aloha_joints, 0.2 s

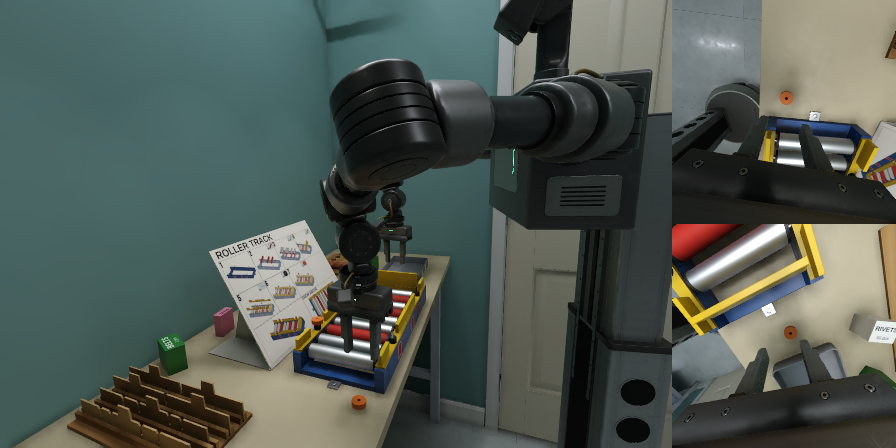R joints 94 41 -121 123 -64 -11 -79, 407 -279 110, -1 0 -100, 92 -38 -1, 44. L joints 91 44 -114 118 -68 -10 53, 431 299 111, 0 -1 -100, 95 -31 0, 44. Torso joints 857. Base. Camera 327 861 452, 24 -95 -18, -97 -23 -5
[1.585, 0.775, -1.988, 2.054, -1.195, -0.171, 0.932, 0.40, 1.646, 0.708, -2.110, 2.145, -1.118, -0.200, -1.378, 0.40, 0.857, 0.000, 0.000, 0.000]

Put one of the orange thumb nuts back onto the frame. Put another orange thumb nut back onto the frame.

[1.499, 0.783, -2.005, 1.958, -1.136, -0.226, 0.865, 0.40, 1.557, 0.723, -2.128, 2.055, -1.061, -0.264, -1.521, 0.40, 0.857, 0.000, 0.000, 0.000]
